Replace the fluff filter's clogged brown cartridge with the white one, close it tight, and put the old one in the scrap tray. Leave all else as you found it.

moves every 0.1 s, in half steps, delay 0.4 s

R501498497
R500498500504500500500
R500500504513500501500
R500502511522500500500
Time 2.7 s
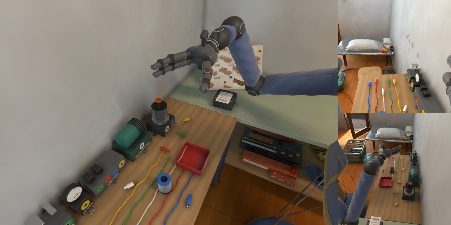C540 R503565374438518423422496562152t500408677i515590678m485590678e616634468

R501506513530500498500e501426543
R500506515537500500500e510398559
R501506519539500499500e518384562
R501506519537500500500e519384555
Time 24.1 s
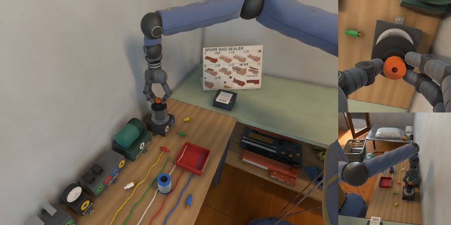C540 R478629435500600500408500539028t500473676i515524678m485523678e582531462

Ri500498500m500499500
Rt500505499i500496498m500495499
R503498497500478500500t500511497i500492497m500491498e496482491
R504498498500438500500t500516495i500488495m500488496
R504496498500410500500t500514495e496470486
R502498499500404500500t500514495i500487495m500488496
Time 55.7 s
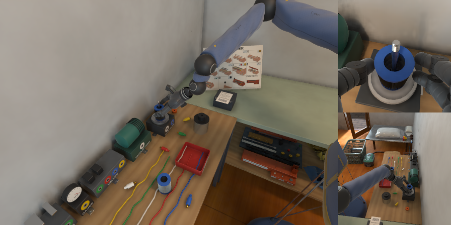C540 R479646435431568526535500594054t500461677i515538678m485538678e609539484

R501490497m500491498
R500470496t500511497i500491498m500490498
R500446494
R500422496e514454496
R500402496e517442495
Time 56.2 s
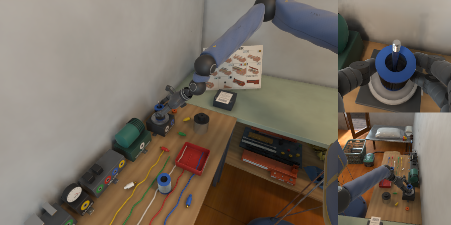C540 R479646435431568526535500594047t500465676i515534678m485535678e609540484

R500394496e518438492
R502398495
R509414485
R520434470500496500500
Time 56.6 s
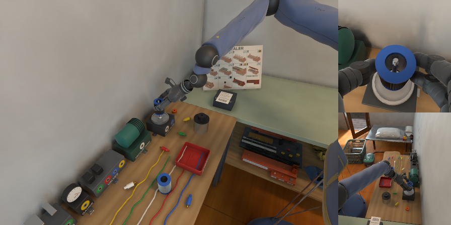C540 R479634435431568526535500594046t500465676i515534677m485535678e611533483

R537480448500492500500
R548516430500492500500e497500499
R553536421502492499500e485506495
R553538421502490499500e483514496
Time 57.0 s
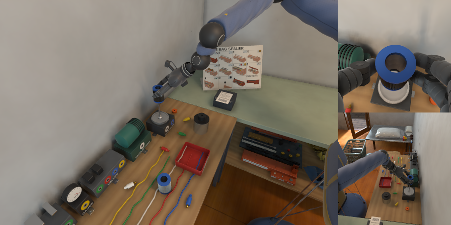C540 R481613433431568525535500594046t500465676i515534677m485535678e615520481

R555542420499490498500e484518498
R557540424499490498500e481518497
R556540422500490500500e473518492
R555540420500492500500
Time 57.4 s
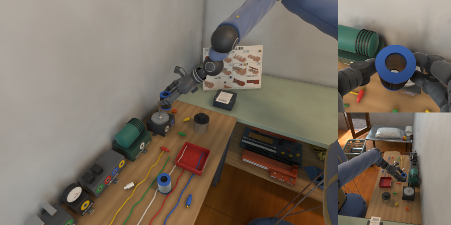C540 R491617418429568521528500596046t500465676i515534677m485535678e614518480

R554540423500492500500
R555540420499490498500
R556540422499490498500e452518475
R553542425500490500500e445520467
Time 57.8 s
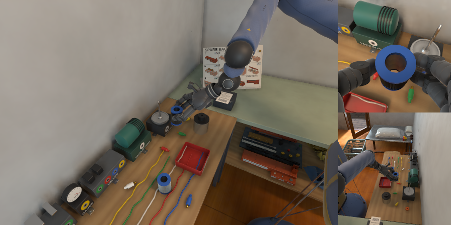C540 R503627402428567516521500598046t500465676i515534677m485535678e608520478

R544550436500492500500e446534471
R535556448499494498500
R520554470
R510542487
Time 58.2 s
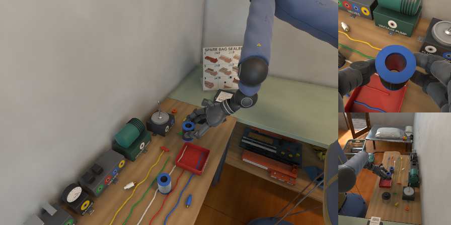C540 R517637383427568510514500599046t500465676i515534677m485535678e593524469

R505520496
hold
hold
hold
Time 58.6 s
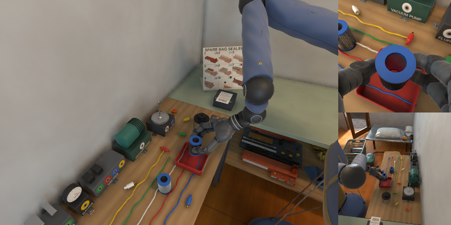C540 R521648376427568508511501599046t500465676i515534677m485535678e585531465

R491518493501500497500
R482538493503500497500
R485550495e498552510
R496548495
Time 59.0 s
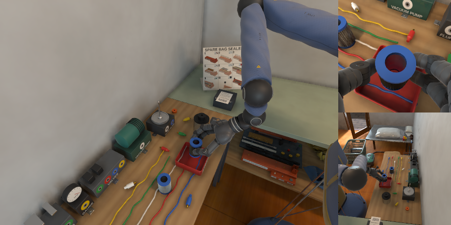C540 R522650376427568508511501599046t500465676i515534677m485535678e585534466

R503538497500500500500
R505528496t500508499i500494499m500493499
R500514496t500503500i500498500m500497500
R500506496t500499500i500501500m500501500
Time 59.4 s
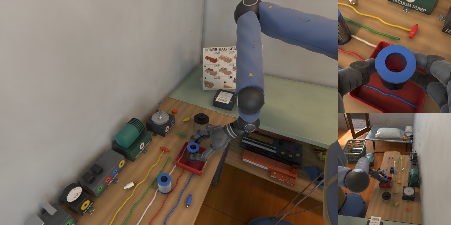C540 R519659376428569509511499599046t500465676i515534677m485535678e582541465

Rt500498500i500502500m500502500
Rt500497500i500503500m500504500
Rt500496500i500504500m500504500
Rt500490500i500510500m500509500
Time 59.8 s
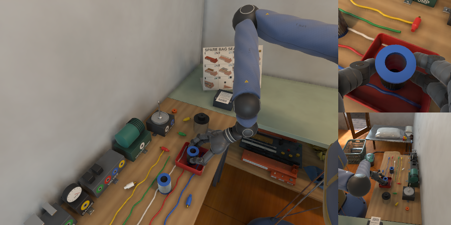C540 R519664376428569508511499599047t500464676i515534678m485535678e582548466

hold
hold
R503476497
R502454495
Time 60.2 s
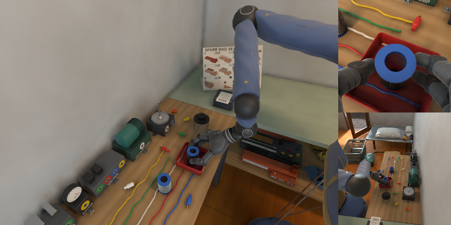C540 R519665376429569508511499599055t500461676i515538678m485539678e582549467

R501432487
R502424475t500497500i500504500m500504500e483418464
R498424453501502502500e458406431
R489434433m500503500e436416401
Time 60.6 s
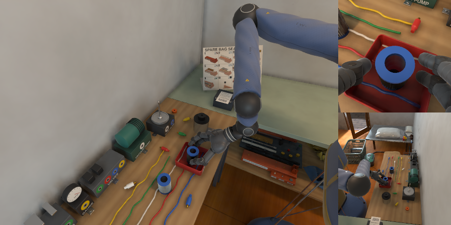C540 R519661376428569508511499599070t500453676i515545678m485545678e582547466

R480450417502502504500e426434386
R472470412502504504500e424456382
R459502419502504504500e430492397
R451528430e441514412
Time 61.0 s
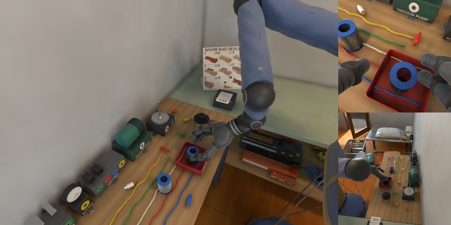C540 R519646369428569508511500599075t500451676i515548678m485548678e577530457

R446546440502502504500e447508410
R449552450500502504500e455518425
R457544460e469534457
R470532471
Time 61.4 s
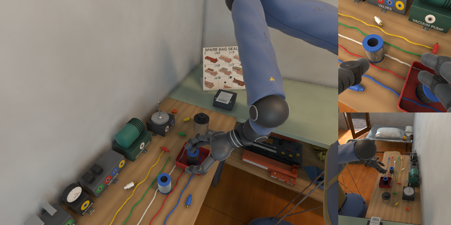C540 R511643352426567510513500599076t500450676i515549678m485549678e561520432

R486516487501500502500
hold
hold
hold
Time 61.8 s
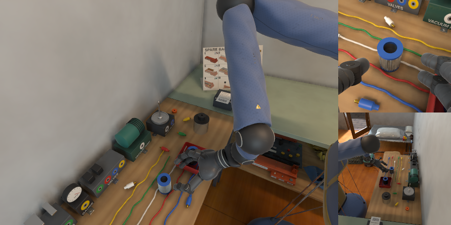C540 R501653342425566511515500599076t500450676i515549678m485549678e551524415

R501498497
hold
R493506499
R477518501
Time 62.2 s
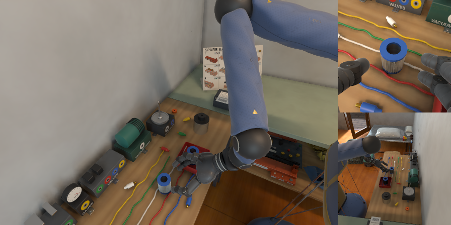C540 R499654341425565511515500599076t500450676i515549678m485549678e549526413

R464530502
R458536503
R460534502t500505500i500495500m500495500
R470524502
R483514501t500512500i500488500m500488500
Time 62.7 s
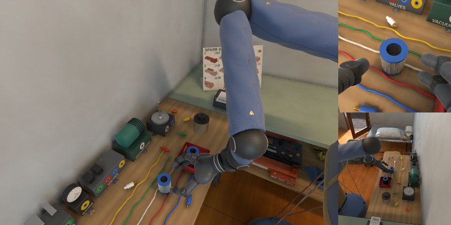C540 R497657342425565511515500599076t500450676i515549678m485549678e549528414

R491506499t500512500i500488500m500488500
Rt500512500i500488500m500488500
Rt500501500i500499500m500499500
Rt500504499i500498500m500497499
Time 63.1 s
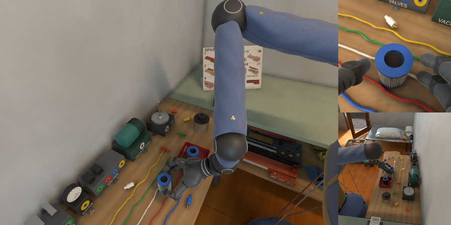C540 R488664343425565512515500599068t500454676i515545678m485545678e549536418

Rt500509498i500496499m500493498
Rt500512497i500492498m500491498
R501486497m500491498
R501466497t500511497i500492498m500489498
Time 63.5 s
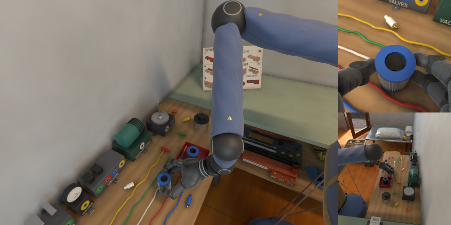C540 R487665343425565511515500599049t500463677i515535678m485536678e549537418

R499444509i500492499
R498428527500502500500e530442531
R498424546500504500500
R494432568500506500500
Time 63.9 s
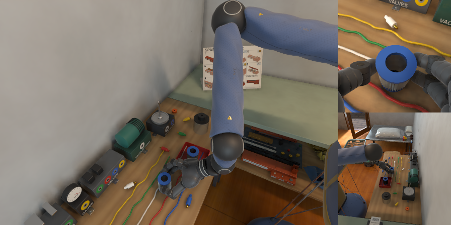C540 R487664343425565511515500599047t500465676i515534677m485536678e549536418

R492442584500508500500
R492448588500508500500
R492448588500508500500
R494448587500508500500e566468568
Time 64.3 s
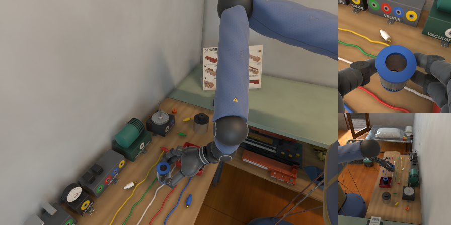C540 R487650349425565512516500599046t500465676i515534678m485535678e555524424

R494448587501508502500
R494448587502508499500
R491448586502508499500
R491450586500508500500
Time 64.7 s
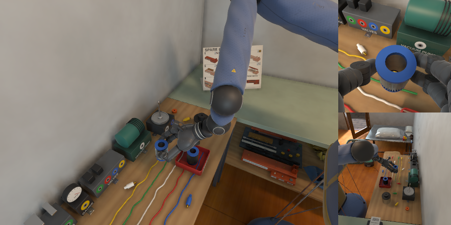C540 R484637371426565517523500597046t500465676i515534678m485535678e572514443

R492450588501508502500e568482554
R494452587501508502500
R492454590500508500500
R491460593500506500500
